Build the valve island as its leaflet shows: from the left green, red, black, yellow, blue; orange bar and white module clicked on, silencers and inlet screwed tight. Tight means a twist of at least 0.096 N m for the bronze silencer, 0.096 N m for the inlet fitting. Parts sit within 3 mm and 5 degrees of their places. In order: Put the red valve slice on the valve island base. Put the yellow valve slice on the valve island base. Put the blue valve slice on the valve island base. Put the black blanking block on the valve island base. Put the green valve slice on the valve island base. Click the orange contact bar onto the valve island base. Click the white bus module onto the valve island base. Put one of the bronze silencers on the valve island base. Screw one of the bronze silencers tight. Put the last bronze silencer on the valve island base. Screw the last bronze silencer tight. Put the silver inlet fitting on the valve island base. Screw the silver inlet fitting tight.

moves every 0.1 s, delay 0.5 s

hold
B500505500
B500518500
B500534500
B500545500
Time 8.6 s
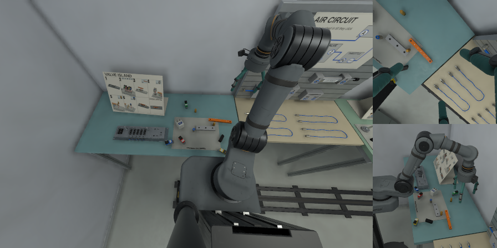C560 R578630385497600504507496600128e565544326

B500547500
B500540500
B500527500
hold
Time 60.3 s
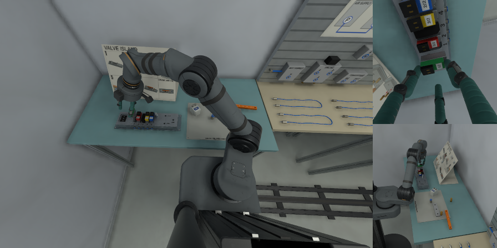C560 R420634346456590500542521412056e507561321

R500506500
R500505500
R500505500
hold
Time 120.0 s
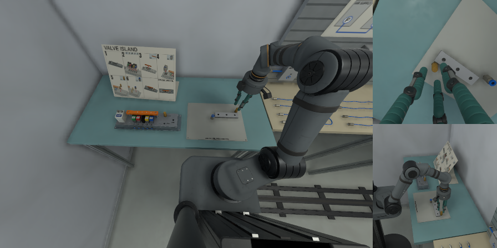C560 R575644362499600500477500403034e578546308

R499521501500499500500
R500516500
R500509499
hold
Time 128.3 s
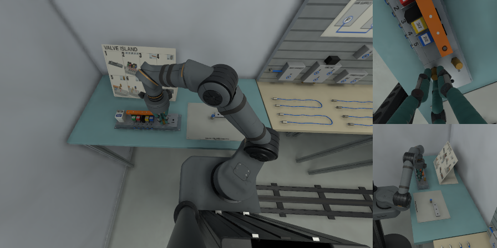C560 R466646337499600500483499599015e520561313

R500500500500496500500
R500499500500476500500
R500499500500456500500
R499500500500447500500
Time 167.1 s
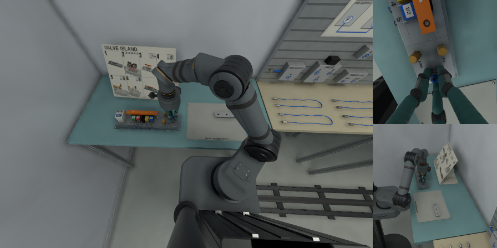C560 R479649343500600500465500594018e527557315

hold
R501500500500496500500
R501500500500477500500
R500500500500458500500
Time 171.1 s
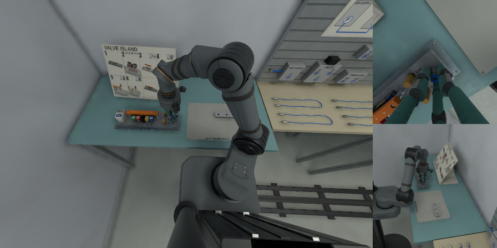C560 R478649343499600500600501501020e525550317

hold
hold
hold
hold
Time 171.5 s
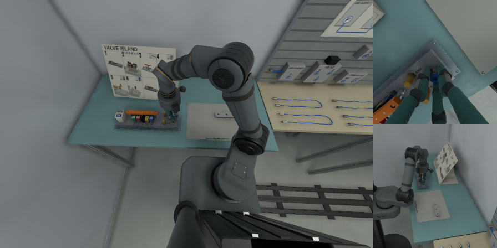C560 R478649343499600500600501501019e525550317

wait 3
R501499500500522500500e503503499
R501499500500544500500
R501499500500552500500
R500499500500552500500
R500499500500552500500
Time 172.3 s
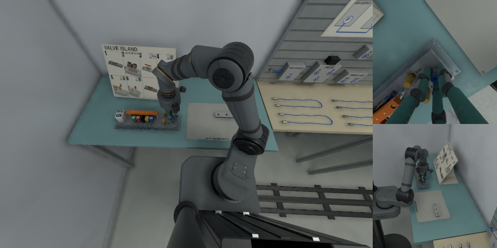C560 R478649343499600500600501500018e525550317

R500499500500553500500
R501499500500553500500
R501498500500552500500
R501498500500552500500
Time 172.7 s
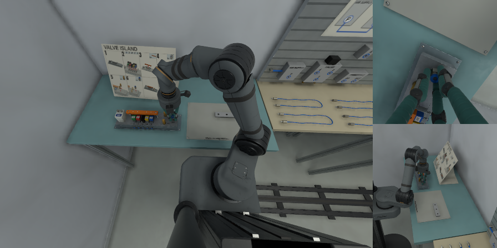C560 R479649343499600500586501449018e526551316

R500498500500552500500
R500498500500553500500
R501498500500553500500
R501498500500552500500
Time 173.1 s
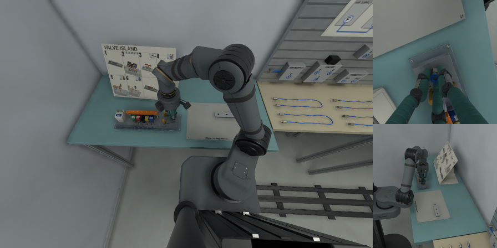C560 R479649343499600500523500403018e526551316

R501498500500552500500
R501498500500552500500
R501498500500553500500e504511496
R501498500500553500500
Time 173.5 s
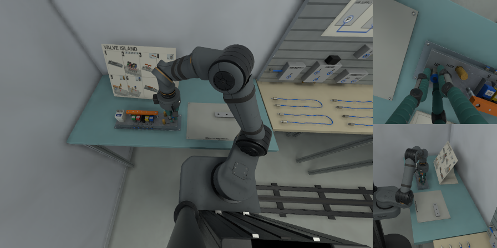C560 R479649343500600500446500416018e526551316

R501498500500552501500
R500498500500552500500
R501498500500552500500
R501498500500552500500
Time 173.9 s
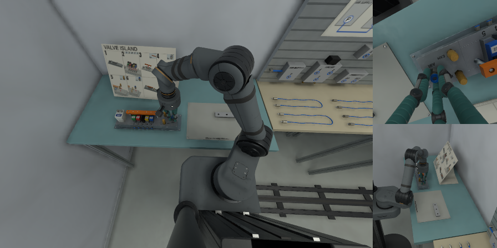C560 R479649343500600500402500480018e526552316

R501498500500553500500
R501498500500553500500e501507498
R500498500500552499500
R501498500500552500500
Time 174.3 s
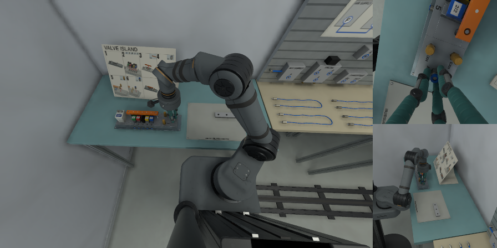C560 R479650343500600500418500557018e527556315

R501498500500549500500
R501498500500530500500
R500498500500510500500
hold
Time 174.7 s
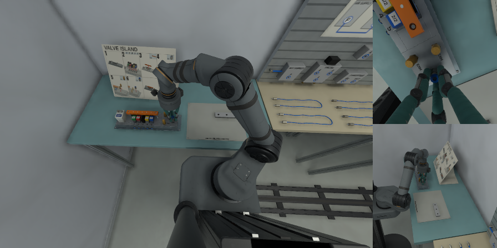C560 R479650343499600500485500599018e528558314

hold
hold
hold
R501497500
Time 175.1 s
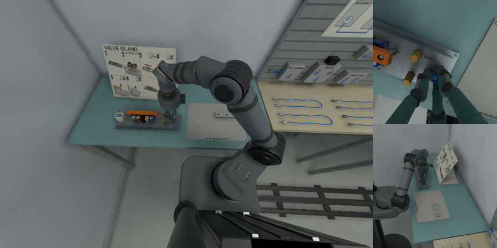C560 R479650343499600500548501588018e528559314

hold
hold
R500497500500500500510
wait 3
R501501499500488499500
R501500499500466500500
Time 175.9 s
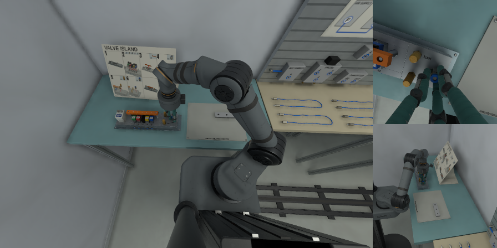C560 R479650343499600500549501587019e528559314

R500500500500451500500
R500500500500447500500
R500500500500447500500
R500500500500447500500
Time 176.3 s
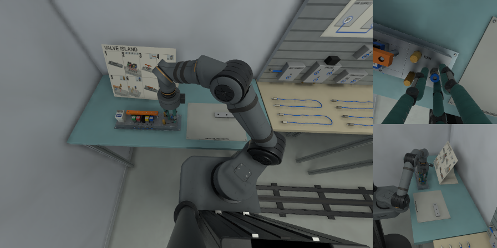C560 R479649343499600500547501588028e528559314

R500500500500447500500
R500500500500447500500
R500500500500446500500
R500500500500446500500e500500500
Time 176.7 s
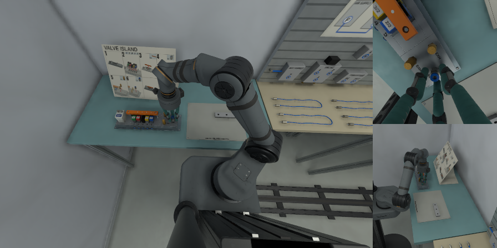C560 R479649343499600500477500597028e528557315

R500500500500447500500
R500500500500447500500
R500500500500447500500
R500500500500447500500
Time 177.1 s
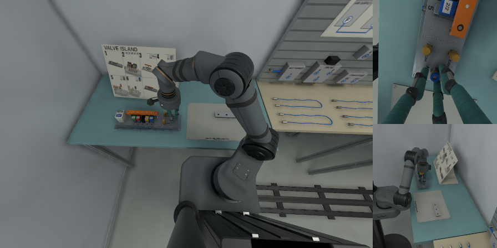C560 R479649343499600500413500549028e527555315

R500499500500447500500
R500500500500447500500
R500500500500459500500
R500500500500481500500
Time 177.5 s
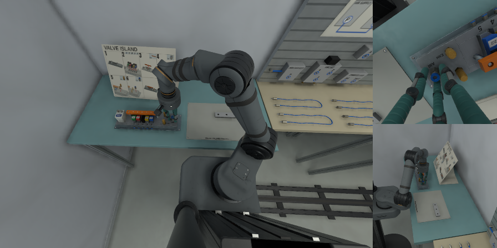C560 R479649343499600500405499470028e527554316

R500500500
hold
R500500500500500499472
hold
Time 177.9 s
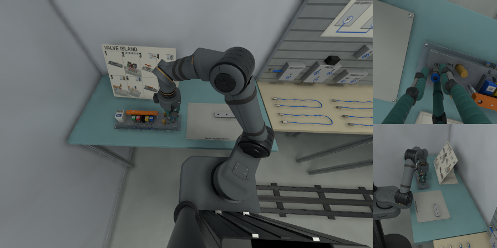C560 R479649343499600500455500411028e527552316

hold
hold
hold
hold
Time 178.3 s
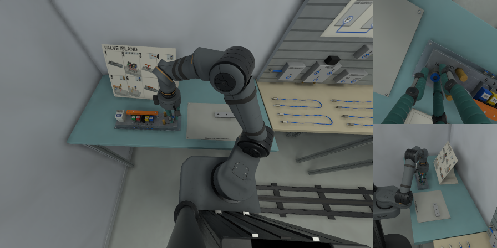C560 R479649343499600500463500407028e527552316

hold
hold
R500500500500512500500
R500500500500533500500
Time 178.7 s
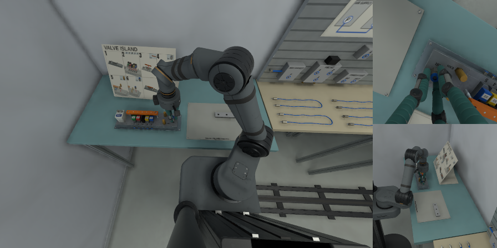C560 R479649343500600500464500407018e526552316

R500500500500546500500e504505497
R500500500500550500500
R501500500500550500500
R500500500500551500500
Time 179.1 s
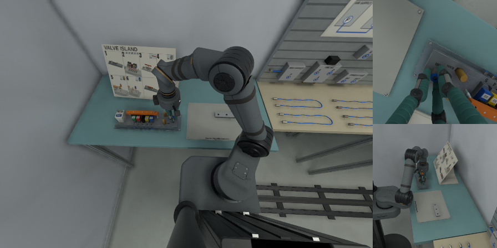C560 R479649343500600500461500408018e526552316

R500500500500551500500
R500500500500550500500
R501500500500550500500
R501500500500551500500
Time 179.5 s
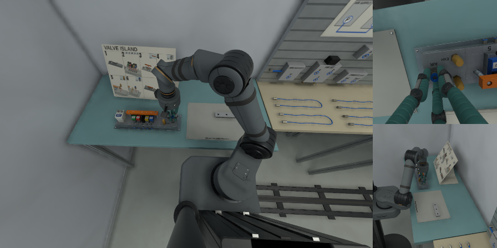C560 R478649343500600500411500454018e526554316

R500500500500551500500
R500499500500551500500e501506498
R500499500500551500500
R501499500500550500500
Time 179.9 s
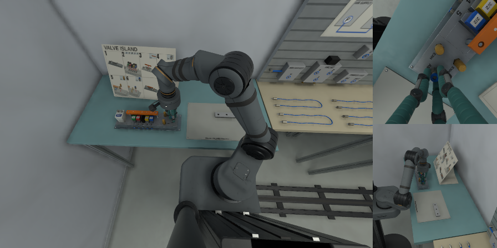C560 R478649343499600500404500529018e527555316

R501499500500546499500
R501499500500540500500
R500499500500533500500
R500499500500526500500
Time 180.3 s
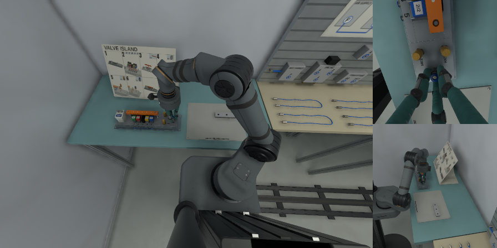C560 R479649343499600500453500588018e527556315

R500499500500520500500
R500499500500516500500
R500500500500511500500
hold
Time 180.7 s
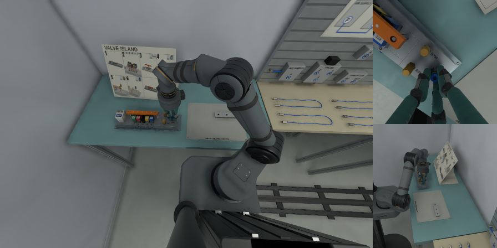C560 R479649343499600500517500599018e528558314

hold
hold
hold
hold
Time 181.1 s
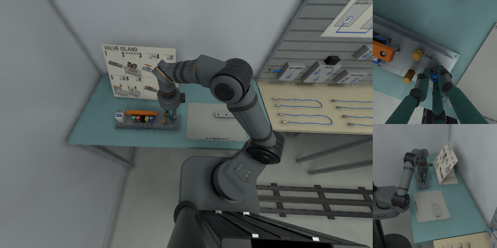C560 R478649343499600500542500591019e528558314

R500502500
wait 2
R500502500500502500510
R500502500500502500509
hold
R500500500500501500500
R500493500
R500481500
R502467501503496501512
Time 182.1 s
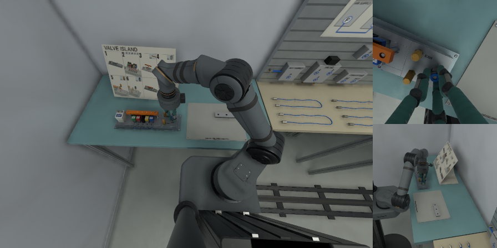C560 R478649343499600500544500590020e528558314

R505455501508487504500
R513450500510477505527
R526452499507468501500
R535464500506466498517
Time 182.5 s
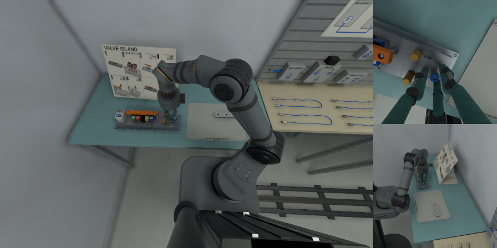C560 R479648343499600500545500589028e528558314

R537481501509471500500
R534493499511479503500
R526500498510487504500
R514504500507494503500
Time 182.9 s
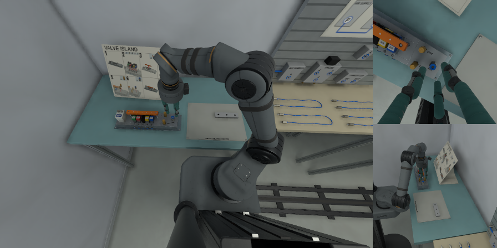C560 R481630343493599509528493596043e538549308

R505503501503498502500
hold
R500500500
hold
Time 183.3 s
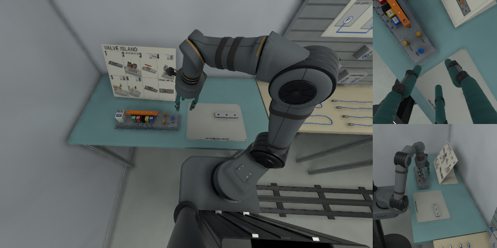C560 R497620343485597519485479597060e556541297

hold
hold
hold
hold
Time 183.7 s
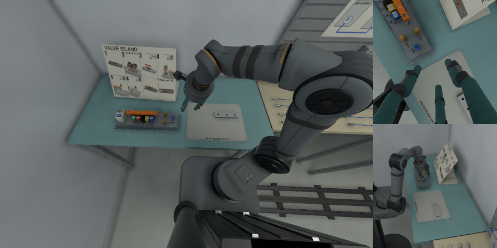C560 R501621343480595525480471594060e562540291

hold
hold
hold
hold
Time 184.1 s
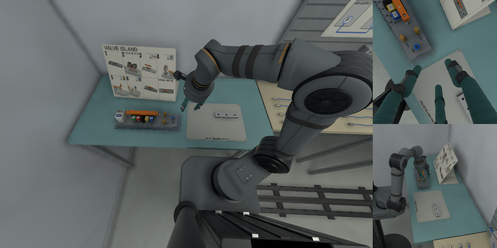C560 R501621343481595525480472594060e562540291

hold
hold
hold
hold
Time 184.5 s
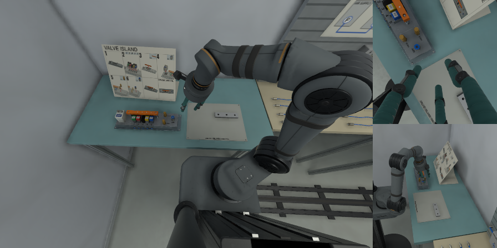C560 R500621343481595525481472594060e562540291

hold
hold
hold
hold
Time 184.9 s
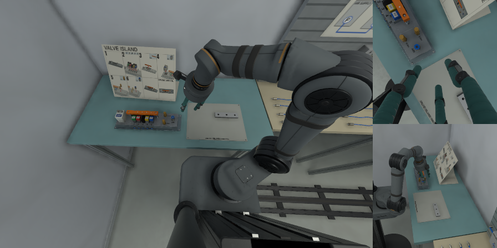C560 R500621343481595525481472594060e562540291

done
